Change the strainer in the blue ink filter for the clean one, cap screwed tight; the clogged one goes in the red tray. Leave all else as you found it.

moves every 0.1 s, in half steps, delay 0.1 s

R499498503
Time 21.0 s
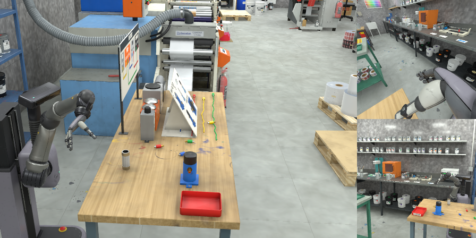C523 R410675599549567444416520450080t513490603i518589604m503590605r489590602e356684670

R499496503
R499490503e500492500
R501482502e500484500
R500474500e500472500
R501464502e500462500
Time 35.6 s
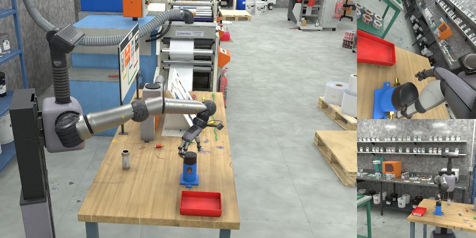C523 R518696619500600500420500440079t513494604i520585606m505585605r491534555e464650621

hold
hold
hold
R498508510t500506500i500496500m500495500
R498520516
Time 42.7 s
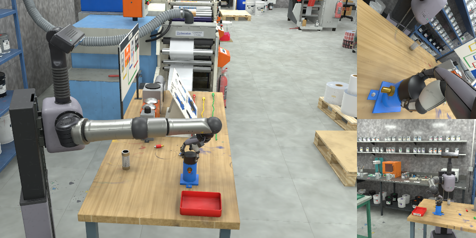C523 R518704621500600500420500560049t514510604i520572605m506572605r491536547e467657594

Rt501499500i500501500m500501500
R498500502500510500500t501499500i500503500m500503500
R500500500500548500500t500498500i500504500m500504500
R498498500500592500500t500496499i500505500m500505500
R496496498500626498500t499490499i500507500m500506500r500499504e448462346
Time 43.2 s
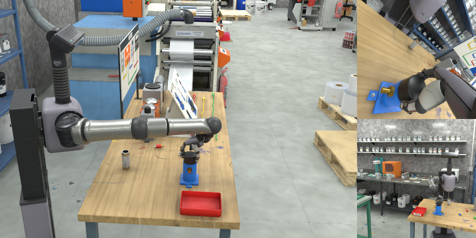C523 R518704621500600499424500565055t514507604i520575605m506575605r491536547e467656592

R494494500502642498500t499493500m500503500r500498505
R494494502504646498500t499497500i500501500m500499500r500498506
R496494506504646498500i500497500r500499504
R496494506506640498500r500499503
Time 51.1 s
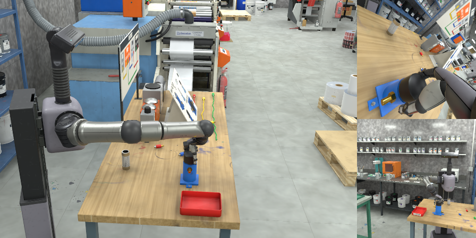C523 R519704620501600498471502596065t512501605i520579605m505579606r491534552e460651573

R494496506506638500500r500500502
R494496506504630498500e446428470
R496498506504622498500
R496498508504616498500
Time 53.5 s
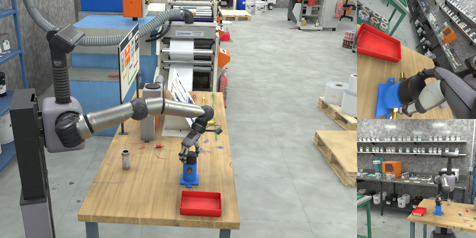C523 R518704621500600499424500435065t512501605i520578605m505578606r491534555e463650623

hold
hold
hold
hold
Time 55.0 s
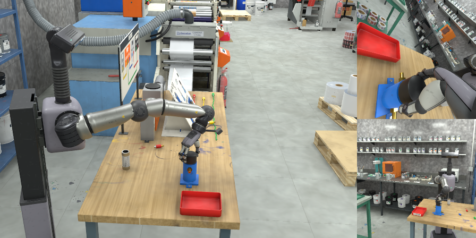C523 R518703621500600499423500436061t513502604i520575605m505576605r491534555e463651623

R498498502500498500500t500506500i500495500m500495500
Rt500505500i500495500m500495500
Rt500503500i500498500m500499500
R498498502500496498500t500510500i499495500m500495499r500500499
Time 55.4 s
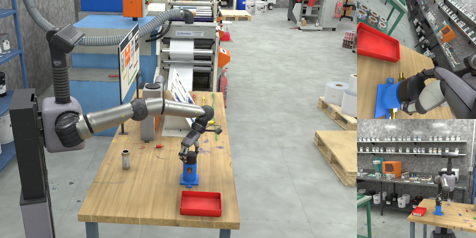C523 R518703621500600499424499435053t513506604i520572605m505572605r491534555e463650623

R498498502500482500500t501517499i499491500m500492499r500500497
R498498502500464500500t501519498i499490499m500491498
R498498502500428500500t501520497i499489499m500490498
R498498502500396498500t500519498r500500498
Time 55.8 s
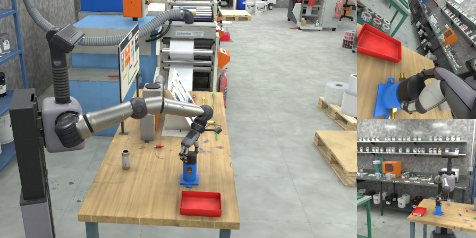C523 R518704621500600500429500429051t513508605i520571605m505572605r491534553e462648625

R498496502500372500500r500500498e428390538
R498496500498362500500r500500498e426388514
R498496502498358500500e430392490
R498496502498356500500r500501498
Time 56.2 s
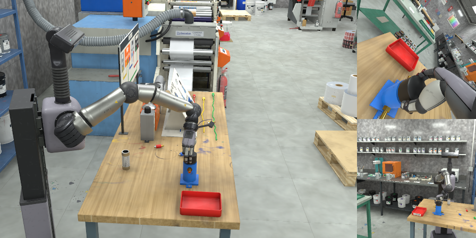C523 R518703621500600500484500401051t513508605i520571605m505571605r491534551e452632630

R496496502500358500500
R496496502500358500500e450426450
R496496504500358500500m500491499r500501498
R496496504500358500500
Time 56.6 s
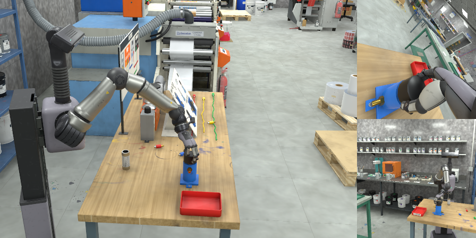C523 R518703621500600499560500420051t513507605i520570605m505571605r491535549e442617626

R496496504500358500500
R496498502502362500500
R496498502502370500500
R498498502502380498500e532560262
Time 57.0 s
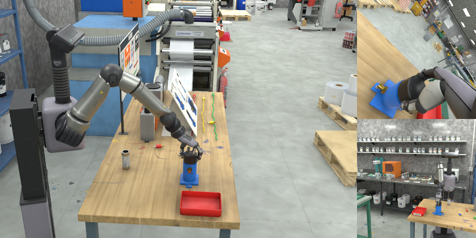C523 R518703621499600499599501488050t513508605i520571605m505571605r491536547e440610609

R498498502502386498500e530608266
R498498502500390498500
R500496500500388500500
R500496498500384500500
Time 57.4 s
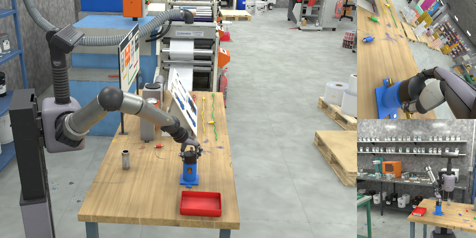C523 R517703621500600499586501552050t510508605i519570605m504571605r491536547e445623572

R500496496502378500500t504520497r500501500
R500498496502372500500
R500498498502364500500
R498498500502360500500
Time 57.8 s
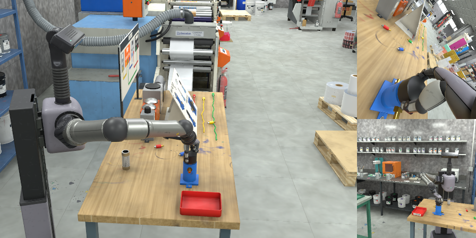C523 R518703621500600498535502594050t513507605i520570605m505571605r491536547e450644561

R498498500500358502500t499519497
R498498500500358502500
R498498502500358502500
R496498502500390502500t498517498i499488499m501489498
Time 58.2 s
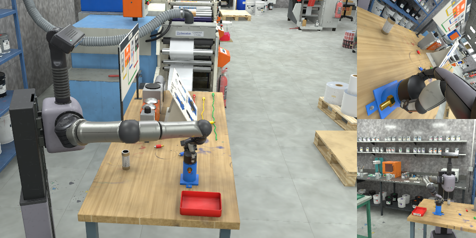C523 R518703621501600499458501591050t514509604i520572605m505572605r491537547e461651576

R496498502500432500500
R496498502498472500500
hold
hold
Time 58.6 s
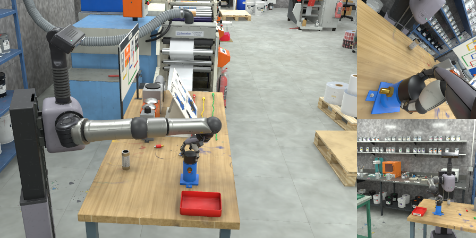C523 R518703621500600501421500561051t513508604i520571605m505571605r491537547e467656593

hold
Rt500512499i500493500m500493499
Rt500503500i500498500m500498500
Rt500499500i500501500m500501500
R498498500500508500500t500498500i500502500m500502500
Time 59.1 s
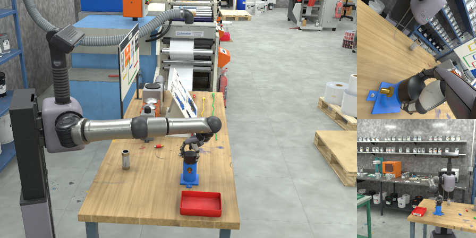C523 R518703621500600500420500560052t513507604i520571605m505572605r491537547e467656593

R498498500500546500500t500497500i500504500m500504500
R498498500500590500500t500494500i500505500m500505500r500500501e468470384
R496496500500624500500i499506500m500505500r500499504
R494494500502640498500t500497500i499503500m500502500r500498505
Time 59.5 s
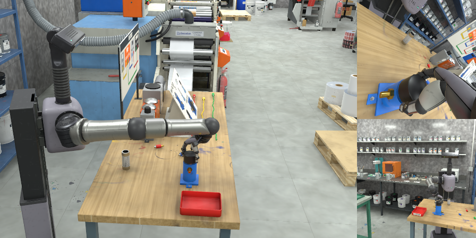C523 R518704621500600499441501580061t513502605i521576605m505577605r491537548e465654586

R494494504502644498500r500498506
R496496506504644498500i500499500e426462394
R496496506504640498500r500499503
R496498506506636498500
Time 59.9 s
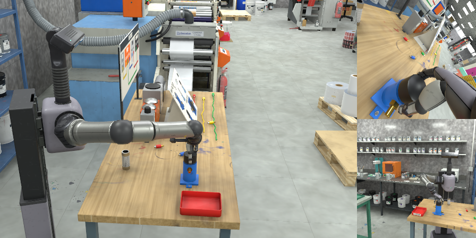C523 R518703620500600497517503599065t512501604i520578605m505578605r491534554e454647565

R496496508504628498500
R496498508504620498500r500500501
R496496506504616500500
R498498502504612500500
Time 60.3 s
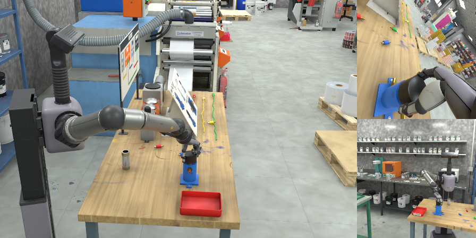C523 R518704622500600498577501563064t512501604i520578605m505578605r491534555e446633564

R498496496502610500500
R500494496500616498500
R502494498500628498500e464468734
R502494500500638496500
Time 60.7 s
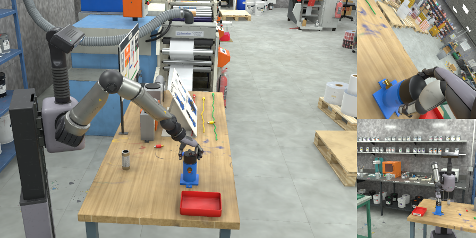C523 R517703621499600499600501505064t512501604i520578605m505578605r491534556e441611597

R500498502500642496500
R498500502500644498500e510550610
R496502506500644500500e532560568
R496504506500646502500e552568536
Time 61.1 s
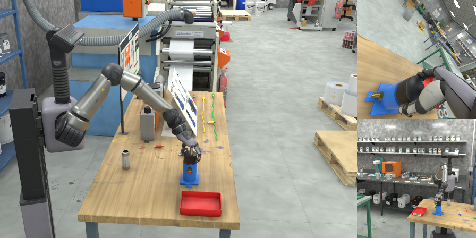C523 R518702620501600500574499433064t512501604i520578605m505578605r491534556e439614625

R496504504500644502500
R496502502500644502500
R496502502500644500500
R496500504500642500500
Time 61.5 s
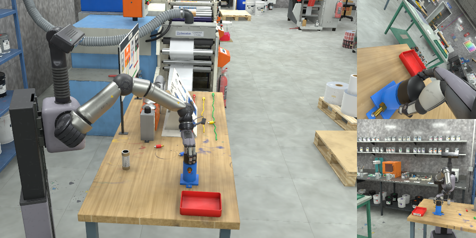C523 R518703621501600500501500400064t512501604i520578605m505578605r491534556e448626630

R496500502500642500500
R496498500500614502500
R494498498500570502500
R494498498
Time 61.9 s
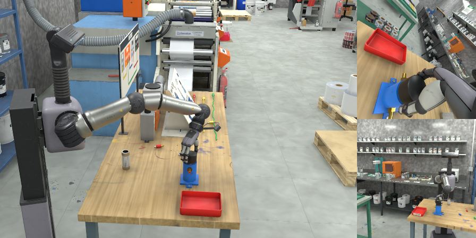C523 R518703621501600499433500426064t512501604i520578605m505578605r491534556e460644626

hold
R496498502500502500500
hold
hold
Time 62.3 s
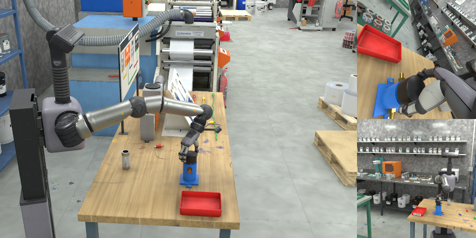C523 R518703621500600499428500431064t512501604i520578605m505578605r491534556e462648624

R498498500
Rt500505500i500494500m500495500
R498496500
R500496500500498500500t500505500i500494500m500495500
Rt500505500i500495500m500495500
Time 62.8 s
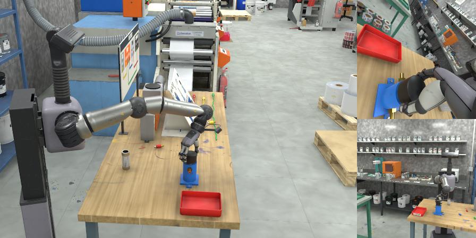C523 R518703621500600499428499431057t513504604i520573605m505574605r491534556e462648624

Rt500505500i500499500m500495500
R498498500500498498500t500501500m500499500
R498498502500494498500t501508500i500496500m500497499r500500499
R498498502500480500500t501515499i500492500m500493499r500500497
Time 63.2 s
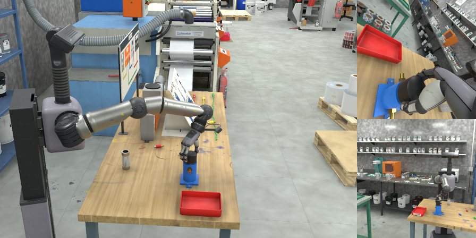C523 R518703621500600499428500430053t512506604i520572605m505572606r491534556e462648624

R498498502500460500500t501520498i499489499m500491498
R498498502500426500500
R498498500500396500500t501519498i499488499m500489498r500500498
R498496500500374500500r500500498e430394528
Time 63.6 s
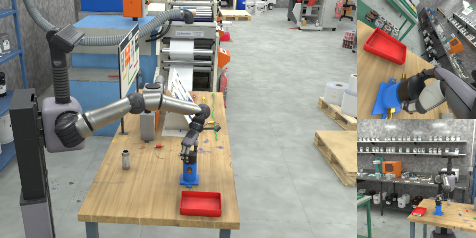C523 R518703621500600500443500418051t512508604i520571605m505571605r491534553e459642627

R498496500498366500500m500490499r500500498e430392502
R498496502498362500500r500500498
R498498502500362500500
R498498502500362500500i500490499r500501498e444422462
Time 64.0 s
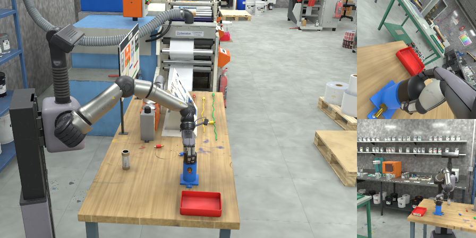C523 R518703621500600499511499401051t512507605i520570605m505570605r491534551e448626630

R498498502500364500500
R498498504500364500500
R498498502500364500500t501521497m500492498r500501498
R498498502500362500500
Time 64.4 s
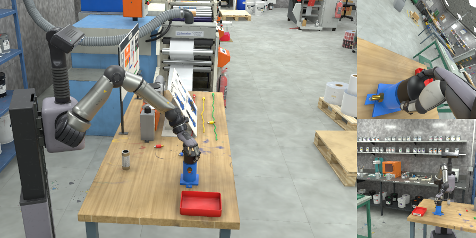C523 R518703621500600499578500437051t513507605i520570605m505570605r491535549e440614623

R496498502502366500500
R498498502502374500500e526518292
R498498502502384498500e530558272
R498498502500390498500
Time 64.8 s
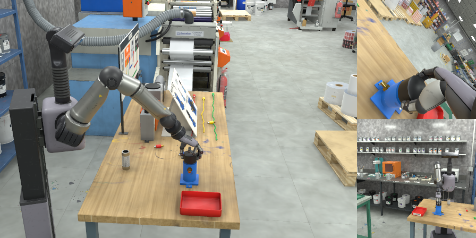C523 R518703621499600499600501507051t513508604i520571605m505571605r491536547e441611599

R500496502500390498500
R500494500500388498500
R500494496500382500500
R500494496500376500500
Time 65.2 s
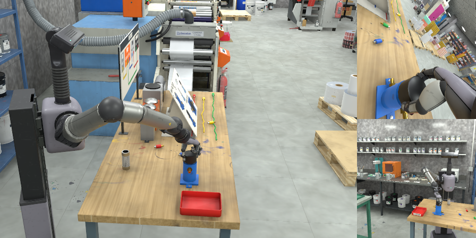C523 R518703621500600499576501565051t511507604i520570605m505571605r491536547e446630565

R500494498502368500500
R498494498502364500500
R498494500502362502500
R498492500502362502500t499518498i498487500m500490499r500501500
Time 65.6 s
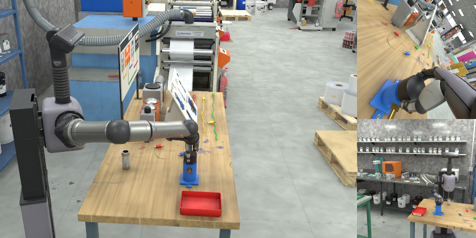C523 R518703621500600498515502599050t514508604i521572605m505571605r491536547e453647563

R498492502500360502500
R496496504500368502500
R494498504500404502500
R496498504500446502500
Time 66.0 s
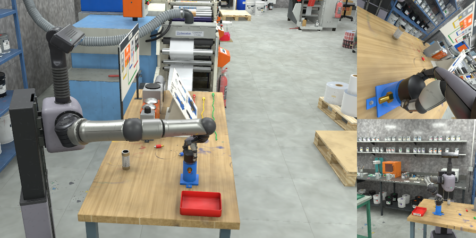C523 R518702620501600500442501582051t514509605i520573606m505572606r491536547e464652582

hold
hold
R496498502
hold
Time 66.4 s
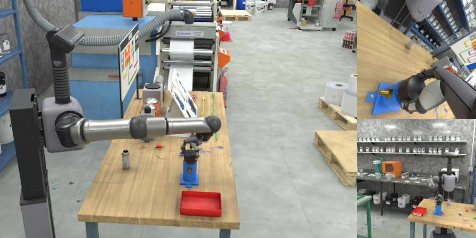C523 R518702621500600501425500566051t513508605i520572606m505572606r491537547e466655590

R496486502
R498464502
R490450492498508500500
R474450476498520500500
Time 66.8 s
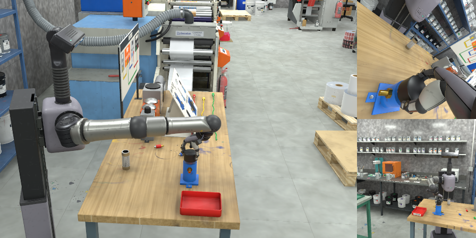C523 R518700621500600500425500566051t513508605i520571606m505571606r491537547e466654591

R458464454500534500500
R446476440500544500500t500520498i499489499e442474358
R440486434502550500500e432486358
R438492434500552500500
